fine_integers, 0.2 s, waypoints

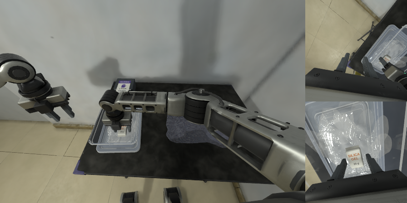R 392 116 32, 0 0 -100, -7 -100 -1, 58. L 396 314 167, 0 0 -100, 26 -97 0, 40. Base. Head -5 48. Camera 119 -7 526, 67 -6 -74, -9 -100 0
39226,11616,3212,-31349,1033,-15,5823,39576,31397,16654,-31129,-4149,12,4039,0,0,0,-889,8361

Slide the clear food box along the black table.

39227,11615,3412,-31350,1040,-8,5823,39571,31424,16642,-31128,-4149,14,4039,-1,-3,-5,-896,8353
